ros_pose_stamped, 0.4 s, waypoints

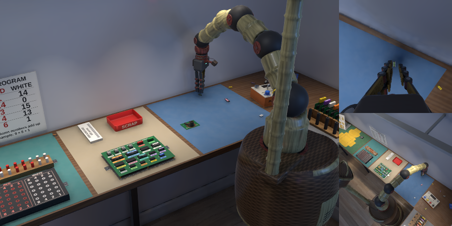R 711 -323 45, 0 0 -100, 20 -98 0, 19. Base. Camera -521 1213 990, 60 -63 -49, -73 -69 -1
pose: {position: {x: 0.7109, y: -0.3226, z: 0.0455}, orientation: {x: -0.995, y: -0.100, z: 0.001, w: 0.001}}
gripper: {position: 0.0193}
base: {forward: 0.0000, left: 0.0000, turn_left: 0.000}

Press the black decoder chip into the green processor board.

pose: {position: {x: 0.7110, y: -0.3198, z: 0.0455}, orientation: {x: -0.995, y: -0.101, z: -0.002, w: 0.002}}
